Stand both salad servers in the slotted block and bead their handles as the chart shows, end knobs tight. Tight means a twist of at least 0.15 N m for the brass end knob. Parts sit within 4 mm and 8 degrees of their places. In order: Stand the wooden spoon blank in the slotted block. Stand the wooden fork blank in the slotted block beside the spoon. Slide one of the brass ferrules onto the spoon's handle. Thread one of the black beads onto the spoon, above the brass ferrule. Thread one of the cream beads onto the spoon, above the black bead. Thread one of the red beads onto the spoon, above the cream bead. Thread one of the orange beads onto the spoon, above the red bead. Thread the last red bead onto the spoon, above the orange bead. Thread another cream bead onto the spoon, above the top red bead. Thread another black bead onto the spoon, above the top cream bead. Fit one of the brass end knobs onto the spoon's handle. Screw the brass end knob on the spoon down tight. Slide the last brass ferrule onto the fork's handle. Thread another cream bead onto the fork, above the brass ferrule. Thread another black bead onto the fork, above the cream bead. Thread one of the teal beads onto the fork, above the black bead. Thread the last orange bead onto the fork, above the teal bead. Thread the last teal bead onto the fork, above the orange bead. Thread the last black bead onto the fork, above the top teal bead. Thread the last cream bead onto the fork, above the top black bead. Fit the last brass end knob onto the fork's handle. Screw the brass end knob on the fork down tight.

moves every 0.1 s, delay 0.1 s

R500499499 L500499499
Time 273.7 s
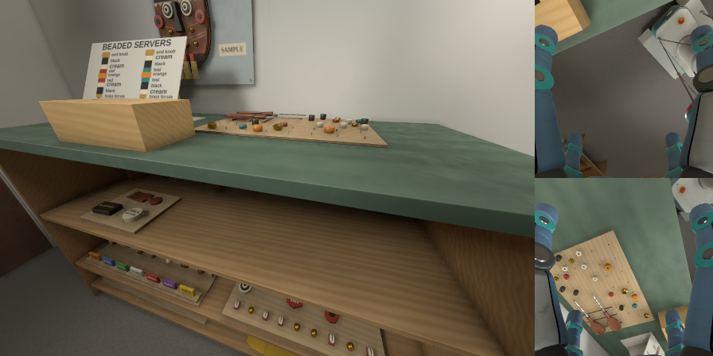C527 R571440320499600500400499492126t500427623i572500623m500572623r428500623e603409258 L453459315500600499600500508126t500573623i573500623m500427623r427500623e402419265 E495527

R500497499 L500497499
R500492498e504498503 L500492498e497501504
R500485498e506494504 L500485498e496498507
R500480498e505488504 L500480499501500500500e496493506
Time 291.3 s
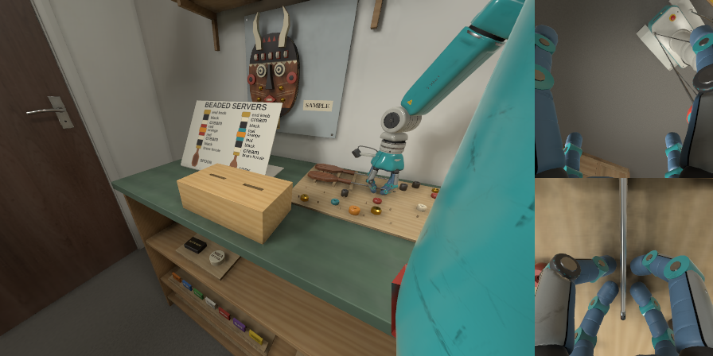C526 R590574373500600500597500525021t500483622i516500621m500517621r485500622e599462332 L402461258501600500566500575126t500573623i573500623m500427623r427500623e396436191 E451526

Rm500497500r503500500
Ri505500502m500497500r503500500
Rt500493503i504500502m500497500r503500500
Rt500493503i504500502m500497500r503500500
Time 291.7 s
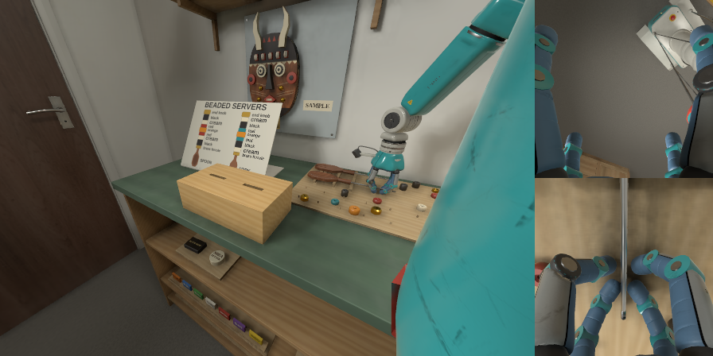C526 R590574373500600500597500525017t500482622i518500622m500513621r488500621e599462332 L402461258501600500566500575126t500573623i573500623m500427623r427500623e396436191 E451526

Rt500492503m500497500r503500500
Ri505500502
Ri505500502
Rt500496501m500497500r503500500
Rt500499501i504500501
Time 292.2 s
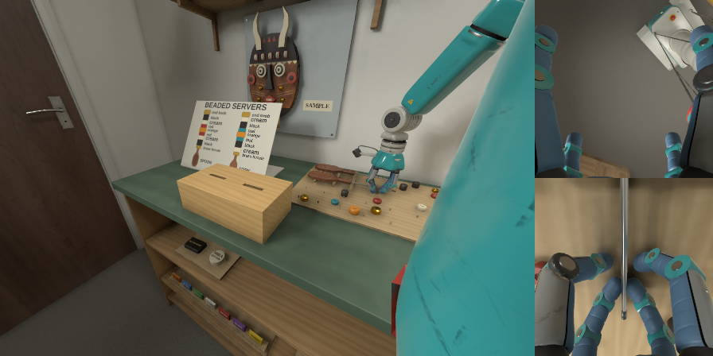C526 R590574373500600500597500525018t500478624i520500623m500510621r491500621e599461332 L402461258501600500566500575126t500573623i573500623m500427623r427500623e396436191 E451526

Rt500501500
hold
hold
R500498500
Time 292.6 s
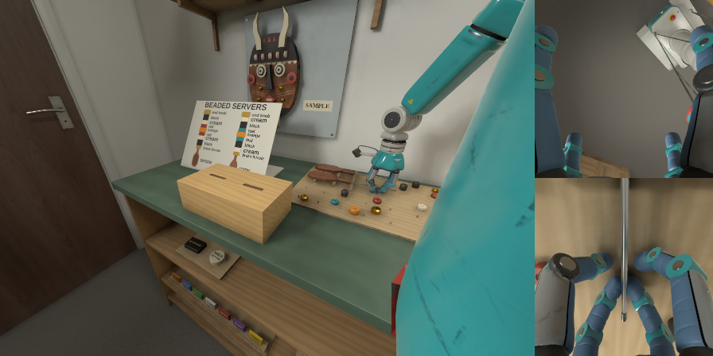C526 R590574373499600500597500525016t500479624i521500623m500508621r493500621e599461332 L402461258501600500566500575126t500573623i573500623m500427623r427500623e396436191 E451526

R500494500500500499500
R500486501t500501499i498500499m500497500r502500500
R500478501
R498472501i497500499
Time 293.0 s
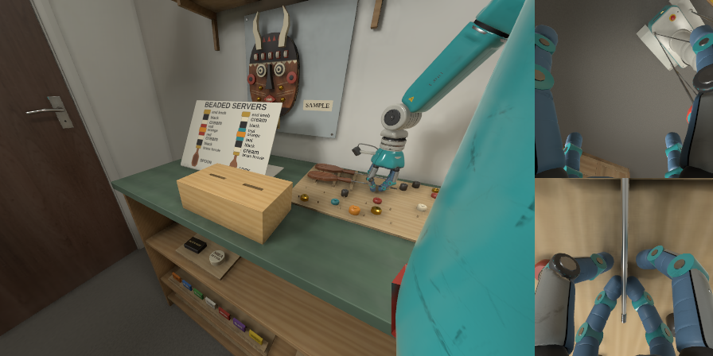C526 R589571373500600500597500525015t500479624i523500624m500508621r493500621e601460330 L402461258501600500566500575126t500573623i573500623m500427623r427500623e396436191 E451526

R495466502500500501500r500500501
R491461505501500502500m500500501
R488457507501500502500
R484455509501500502500r500500501
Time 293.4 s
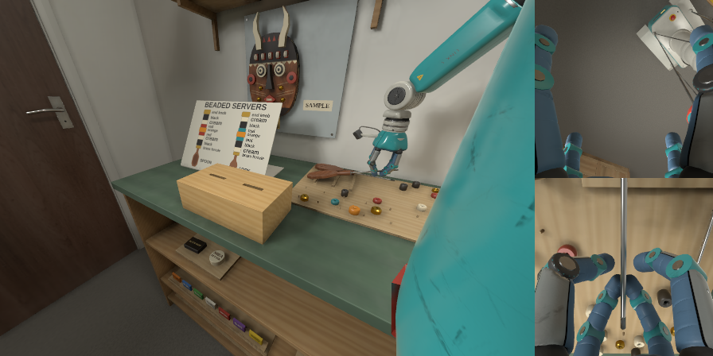C526 R587557374499600501597501525012t500480623i520500623m500506622r494500622e606455324 L402461258501600500566500575126t500573623i573500623m500427623r427500623e396436191 E451526

R480455512502500503500m500500501e508498490
R475457515502500504500
R472460516502500504500
R468464518503500505500 L500499500
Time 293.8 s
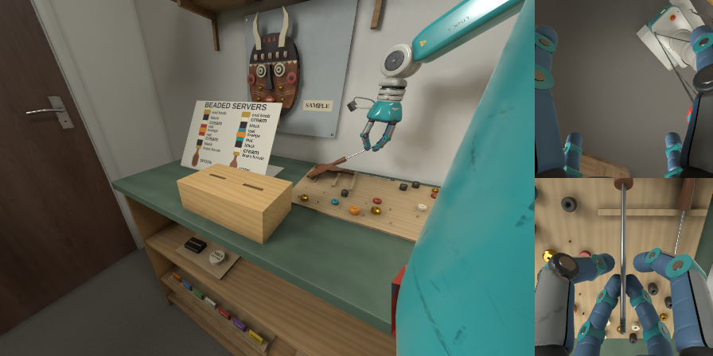C526 R578539380494600504597504525013t500480623i520500623m500507623r493500624e609453319 L402461258501600500566500575126t500573623i573500623m500427623r427500623e395436191 E451526

R465467520503500505500
R465473520503500505500
R466478521503500506500
R469483519503500506500
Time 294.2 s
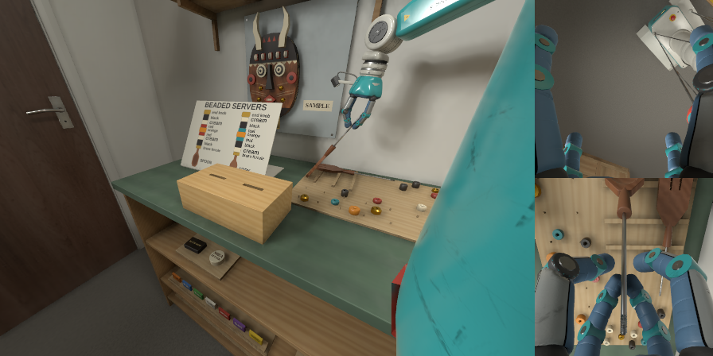C526 R563525388487599508596510525013t500480623i520500623m500507624r493500624e605453323 L402461258501600500566500575126t500573623i573500623m500427623r427500623e396436191 E451526

R472486517503500505500
R476490514503500504500
R482494510503500504500
R490496506
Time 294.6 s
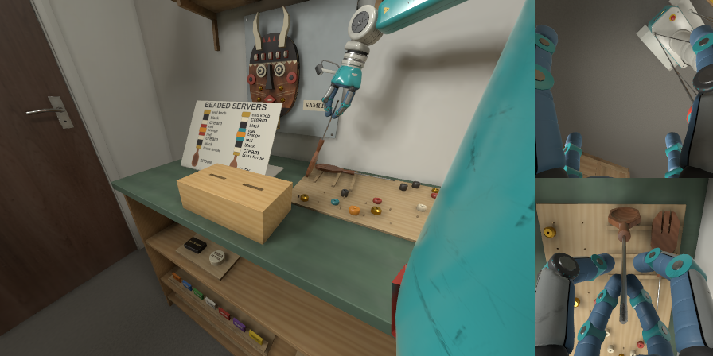C526 R551519396480597512595516526013t500480623i520500623m500507624r493500624e599454329 L402461258501600500566500575126t500573623i573500623m500427623r427500623e396436191 E451526

hold
hold
hold
hold
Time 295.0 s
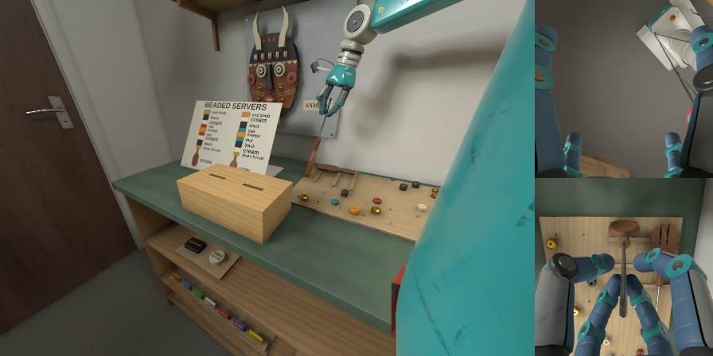C526 R548518398478597514595518526014t500480623i520500623m500507624r493500624e598454330 L402461258501600500566500575126t500573623i573500623m500427623r427500623e396436191 E451526

Rt500504500i496500500m500495499r504500499
Ri495500500m500495499r505500499
Rt500504500
Rt500504500i495500500
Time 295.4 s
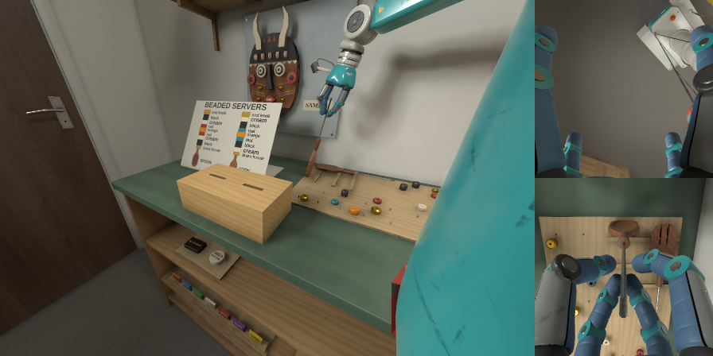C526 R548518398478597514595518526009t500483623i517500623m500506624r494500624e598454330 L402461258501600500566500575126t500573623i573500623m500427623r427500623e396436191 E451526

Rt500504500i495500500m500498499r503500499
Rt500504500i495500500r503500498
Rt500504500i495500500r503500498
Rt500504500i495500500
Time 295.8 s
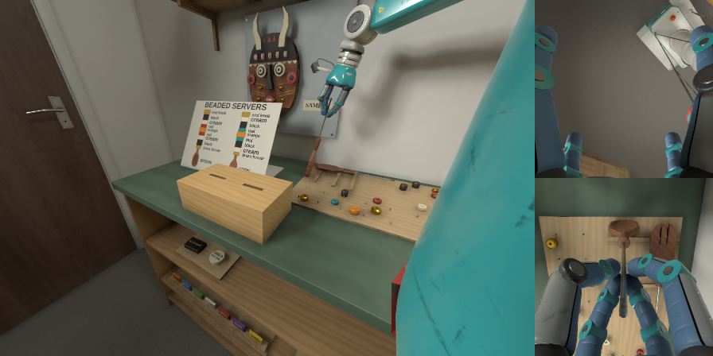C526 R548519398478597514595518526006t500487623i513500623m500507625r493500625e598454330 L402461258501600500566500575126t500573623i573500623m500427623r427500623e396436191 E451526

Rt500504500i495500500
Rt500505500i494500500
Rt500503498i495500497m500493496r506500496
Rt500507495i487500492m500486491r514500492
